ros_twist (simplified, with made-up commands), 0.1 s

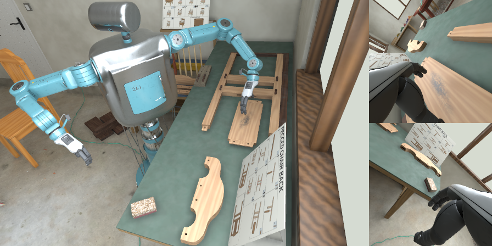R 291 -401 167, 0 0 -100, 91 42 0, 64, tips 15 7 124, 21 86 125, 5 86 125. L 387 469 82, 13 6 -99, -46 89 0, 96, tips 15 29 113, 21 -121 115, 4 -121 116. Base. Camera 1147 -283 896, -69 32 -65, 51 85 -13

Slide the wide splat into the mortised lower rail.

right_twist: {linear: {x: 0.000, y: 0.000, z: 0.000}, angular: {x: 0.00, y: 0.00, z: 0.00}}
right_gripper: {position: 0.064}
right_thumb: {thumb_x: 0.000, thumb_y: 0.000, thumb_z: 0.000}
right_index: {index_x: 0.000, index_y: 0.000, index_z: 0.000}
right_middle: {middle_x: 0.000, middle_y: 0.000, middle_z: 0.000}
left_twist: {linear: {x: 0.246, y: 0.074, z: -0.015}, angular: {x: 0.07, y: -0.12, z: 0.62}}
left_gripper: {position: 0.096}
left_thumb: {thumb_x: 0.000, thumb_y: 0.009, thumb_z: -0.011}
left_index: {index_x: 0.000, index_y: 0.000, index_z: 0.000}
left_middle: {middle_x: 0.000, middle_y: 0.000, middle_z: 0.000}
cmd_vel: {linear: {x: 0.000, y: 0.000}, angular: {z: 0.00}}
